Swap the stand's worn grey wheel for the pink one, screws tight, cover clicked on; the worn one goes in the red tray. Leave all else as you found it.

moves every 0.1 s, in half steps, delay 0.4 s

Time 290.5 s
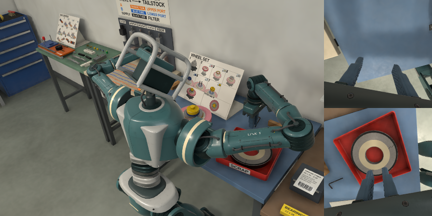C535 R577700486500600501428500430018e587648411 L459700605500600500525500403061e391659576

hold
hold
hold
hold
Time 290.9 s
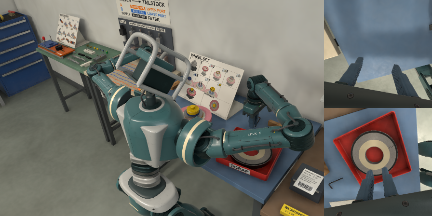C535 R577700486500600501428500430018e587648411 L459700605500600500525500403061e391659576

hold
hold
hold
hold
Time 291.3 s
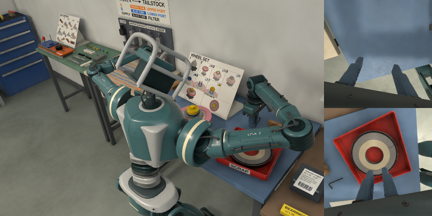C535 R577700486500600501428500430018e587648411 L459700605500600500525500403061e391659576

done
